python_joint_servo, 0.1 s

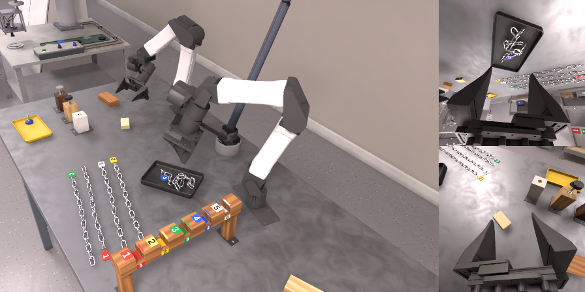R joints -55 -11 144 47 31 75, 300 -354 116, 71 48 -52, 66 -71 24, 75. L joints 44 -19 118 58 91 2, 233 135 134, 29 -25 -92, 66 75 0, 75. Camera 625 977 839, -42 -70 -58, -88 46 8
right.servo_j([-0.969, -0.190, 2.505, 0.815, 0.547, 1.302])
right.gripper.move(0.075)
left.servo_j([0.768, -0.331, 2.057, 1.018, 1.590, 0.040])
left.gripper.move(0.075)

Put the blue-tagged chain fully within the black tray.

left.servo_j([0.768, -0.331, 2.053, 1.066, 1.590, 0.040])
